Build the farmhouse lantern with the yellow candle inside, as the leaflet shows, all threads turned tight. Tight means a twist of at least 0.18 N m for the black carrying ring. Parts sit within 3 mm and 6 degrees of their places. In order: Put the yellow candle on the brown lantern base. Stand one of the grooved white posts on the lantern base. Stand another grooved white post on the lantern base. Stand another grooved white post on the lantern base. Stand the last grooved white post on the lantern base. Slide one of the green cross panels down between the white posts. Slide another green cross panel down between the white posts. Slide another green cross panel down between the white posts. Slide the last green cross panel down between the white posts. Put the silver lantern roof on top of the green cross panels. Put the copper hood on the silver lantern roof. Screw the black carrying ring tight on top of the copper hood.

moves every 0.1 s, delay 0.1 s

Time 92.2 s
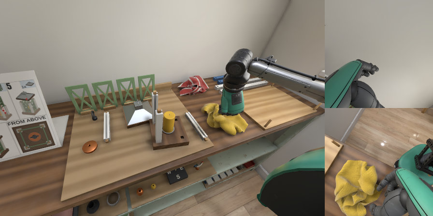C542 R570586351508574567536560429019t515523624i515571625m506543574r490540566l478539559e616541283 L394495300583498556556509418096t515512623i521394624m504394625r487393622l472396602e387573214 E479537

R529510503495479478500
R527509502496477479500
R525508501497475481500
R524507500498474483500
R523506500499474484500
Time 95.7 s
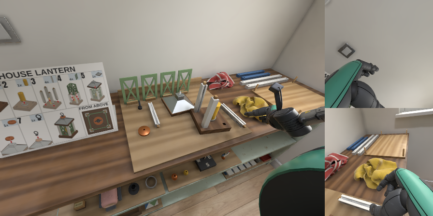C542 R603595353475573564593500536019t515523624i515571625m506543574r490540566l478539559e607491272 L394495300583498556556509418096t515512623i521394624m504394625r487393622l472396602e389573215 E479537

hold
hold
hold
hold
E494499
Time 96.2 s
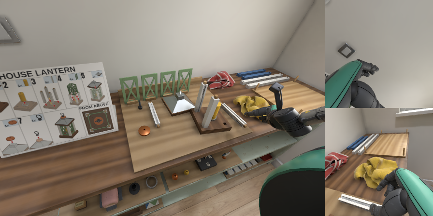C542 R602595352475573564593500536019t515523624i515571625m506543574r490540566l478539559e606491271 L394495300583498556556509418096t515512623i521394624m504394625r487393622l472396602e387573214 E479537

E473492
E444483
E420475
E416474
E435480
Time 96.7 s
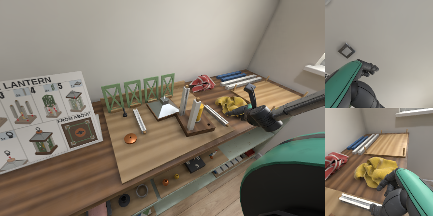C539 R580596367465573559586500551019t515523624i515571625m506543574r490540566l478539559e597492288 L384496280572498569569509428096t515512623i521394624m504394625r487393622l472396602e391575195 E469534

hold
hold
hold
hold
hold
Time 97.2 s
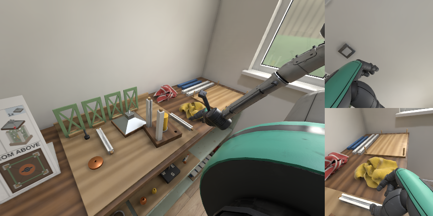C534 R547598381452573550572500569019t515523624i515571625m506543574r490540566l478539559e582494308 L375498252555498584583509445096t515512623i521394624m504394625r487393622l472396602e402576171 E456530

hold
R501515499e496509512
R503529498500501500500e497519520
R503525498
hold
hold
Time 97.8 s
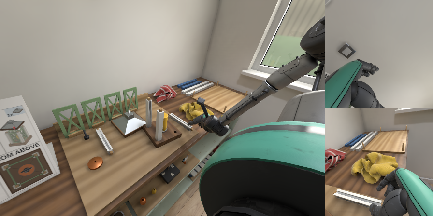C534 R548606380453573550573500569019t515523624i515571625m506543574r490540566l478539559e581499313 L375498252555498584583509445096t515512623i521394624m504394625r487393622l472396602e402576171 E456530

hold
hold
hold
R500500501
R500500502
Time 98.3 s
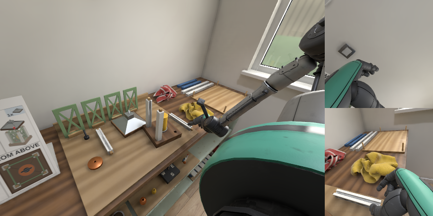C534 R548606380453573550573500569019t515523624i515571625m506543574r490540566l478539559e581499313 L375498252555498584583509445096t515512623i521394624m504394625r487393622l472396602e402576171 E456530

hold
hold
hold
R498509501
R496517502
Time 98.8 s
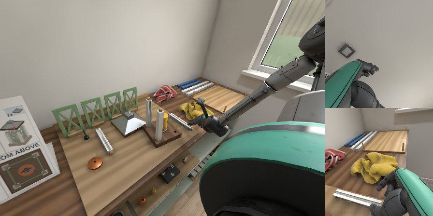C534 R548606381453573550573500569019t515523624i515571625m506543574r490540566l478539559e581499313 L375498252555498584583509445096t515512623i521394624m504394625r487393622l472396602e402576171 E456530

R496523502500501500500
R497521502
R498517501
R499511501
hold
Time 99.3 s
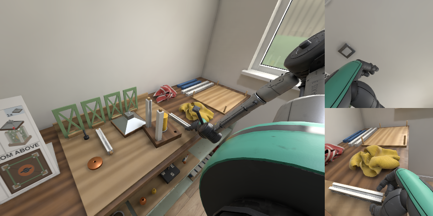C534 R546616382453573550573500568019t515523624i515571625m506543574r490540566l478539559e583510318 L375498252555498584583509445096t515512623i521394624m504394625r487393622l472396602e402576171 E456530

hold
hold
R499500500
hold
Rt500505500i500495500
hold
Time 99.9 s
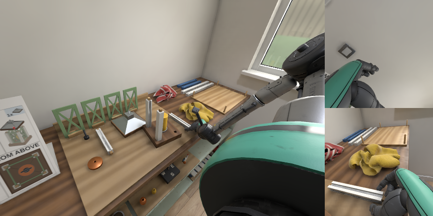C534 R546617382453573550573500568018t515523624i515570625m506543574r490540566l478539559e584511318 L375498252555498584583509445096t515512623i521394624m504394625r487393622l472396602e402576171 E456530

Rt500505500i500495500
Rt500505500i500495500
Rt500504500i500495500
Rt500504500i500495500
Rt500505499i500494499
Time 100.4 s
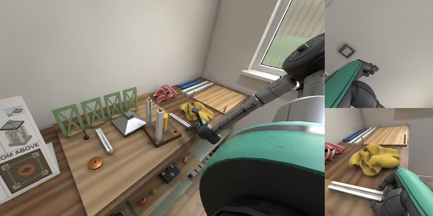C534 R546617382453573550573500568009t515530625i515564626m506543574r490540566l478539559e584511318 L375498252555498584583509445096t515512623i521394624m504394625r487393622l472396602e402576171 E456530

Rt501516495i502483494m500500497r500501498l501500498
Rt503527489i505474488r500500497
Rt504530487i506471486m500500497l501501497
R500492500t504531487i506470486m500500497r500500497
R499478500t503530487m500500497r500500497l501500498
R498468500500502505500m500500497r500500497l500500498
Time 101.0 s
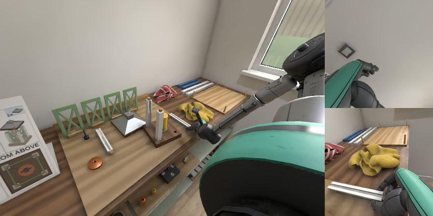C534 R546616382453573550573500568005t515532624i515561625m506544571r490540563l479540556e583510318 L375498252555498584583509445096t515512623i521394624m504394625r487393622l472396602e402576171 E456530

R498467501500506514500m500500497r500500497l500500498
R498473501499510521500
R497480502498512525500m500500497r500501497l500501498
R497484502498513526500
R496487501498514526500m500500497r500501498l500501498e516503486
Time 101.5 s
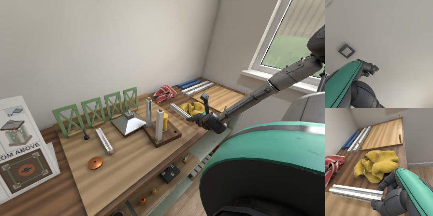C534 R544602383443560556578520559005t515533624i515562625m506544567r490540559l479540554e584500311 L375498252555498584583509445096t515512623i521394624m504394625r487393622l472396602e402576171 E456530

R496488501497514525500e516505487
R495489500497514525500m500501498r499501498l500501498
R495489501497515525500
R494491500497516524500
R493491501497516524500
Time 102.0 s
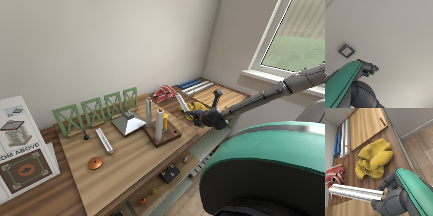C534 R541595384437535569573558537006t515533624i515562625m506545563r490542556l478542551e592502304 L375498252555498584583509445096t515512623i521394624m504394625r487393622l472396602e402576171 E456530

R493491501497516524500
R493491501497517524500
R493491500497517523500
R492491500497517523500
R492491500497517523500
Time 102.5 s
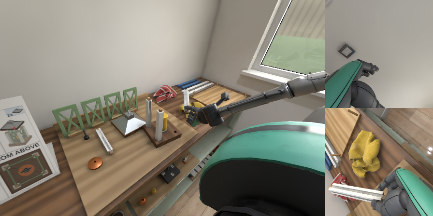C534 R538590385450515585550586514006t515533624i515562625m506545563r490542556l478542551e596506302 L375498252555498584583509445096t515512623i521394624m504394625r487393622l472396602e402576171 E456530

R491491501498518523500
R491492501497518522500
R491492501497519522500
R491491501497519522500
R490491501498519522500
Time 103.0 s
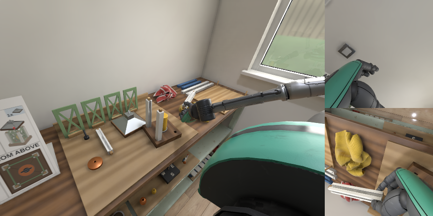C534 R535585386480505598510599497006t515533624i515562625m506545563r490542556l478542551e599514303 L375498252555498584583509445096t515512623i521394624m504394625r487393622l472396602e402576171 E456530

R491491502498519522500e501518507
R490491502498519521500e501520508
R490491502498520521500
R490491501498520521500
R490490502499520521500
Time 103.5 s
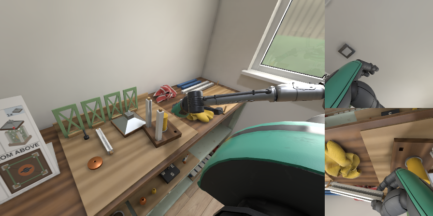C534 R531581387509506599474597496006t515533624i515562625m506545563r490542556l478542551e599521307 L375498252555498584583509445096t515512623i521394624m504394625r487393622l472396602e402576171 E456530

R490490502499520521500
R490491502499520521500
R490491502500520521500
R490491503500521520500
R490490503500521520500
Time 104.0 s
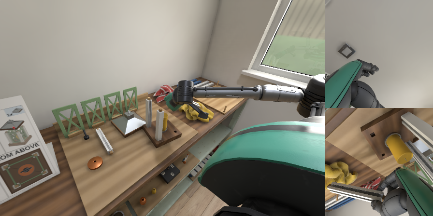C534 R527576387539518590441580509006t515533624i515562625m506545563r490542556l478542551e596529313 L375498252555498584583509445096t515512623i521394624m504394625r487393622l472396602e402576171 E456530

R490490503501521520500
R490490502502521520500
R490491502502520520500
R490491503503520521500
R491491503503521521500
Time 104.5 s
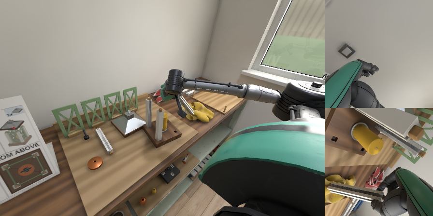C534 R523572388560535572425555536006t515533624i515562625m506545563r490542556l478542551e590536319 L375498252555498584583509445096t515512623i521394624m504394625r487393622l472396602e402576171 E456530

R490491503504521520500
R490491502504520520500
R490492502505520520500
R491492502506520520500
R489493502507519520500
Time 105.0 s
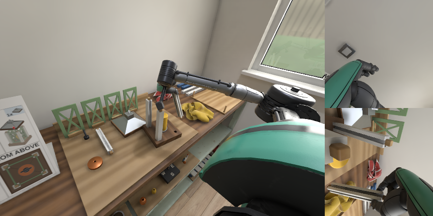C534 R518569389566555551429524566006t515533624i515562625m506545563r490542556l478542551e584542324 L375498252555498584583509445096t515512623i521394624m504394625r487393622l472396602e402576171 E456530

R487493501507518519500
R486499501505514515500
R486510500503507507500
R490514500
hold
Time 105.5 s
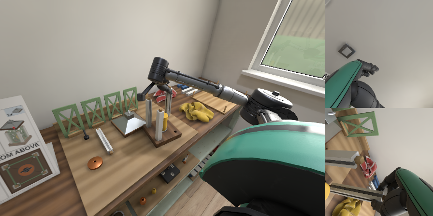C534 R511569389561569540445500584006t515533624i515562625m506545563r490542556l478542551e577547328 L375498252555498584583509445096t515512623i521394624m504394625r487393622l472396602e402576171 E456530

R499501500500500500500
hold
hold
hold
R501503500500499502500
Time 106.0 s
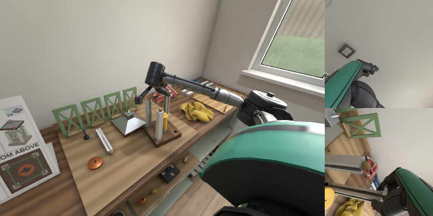C534 R510571389561569540446500584006t515533624i515562625m506545563r490542556l478542551e575548329 L375498252555498584583509445096t515512623i521394624m504394625r487393622l472396602e402576171 E456530

R501506500500499504500
R501505500
hold
hold
hold
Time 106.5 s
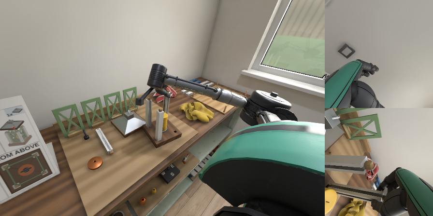C534 R510573389558571540445498583006t515533624i515562625m506545563r490542556l478542551e577548328 L375498252555498584583509445096t515512623i521394624m504394625r487393622l472396602e402576171 E456530

R500500500
R500502501
R500504501
R500505501
R500505500
R500505499
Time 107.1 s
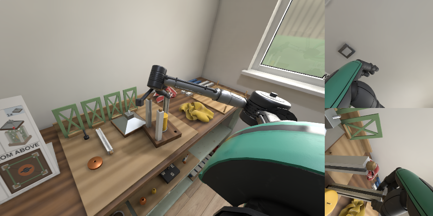C534 R510574389558571540445498584006t515533624i515562625m506545563r490542556l478542551e577548328 L375498252555498584583509445096t515512623i521394624m504394625r487393622l472396602e402576171 E456530

R500505499
R501504500
R501504500
R500504500
R500504500
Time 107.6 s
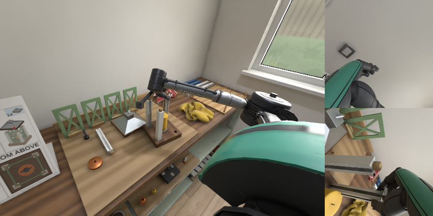C534 R510577389558571540445498584006t515533624i515562625m506545563r490542556l478542551e578548327 L375498252555498584583509445096t515512623i521394624m504394625r487393622l472396602e402576171 E456530

hold
hold
R500500501
hold
hold
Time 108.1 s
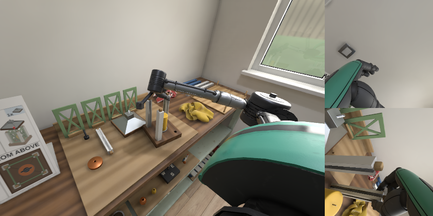C534 R510577390558571540445498584006t515533624i515562625m506545563r490542556l478542551e577549328 L375498252555498584583509445096t515512623i521394624m504394625r487393622l472396602e402576171 E456530

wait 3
Rt502516495i503482494r500501500
Rt500502500i500498500r500501500
Rt500499500i500501500r500499500
Rt500499500i500501500r500499500
Rt500499499i500502499
R501500500t501498500
Rt501492500i500507500m500499503r500500503l500500502
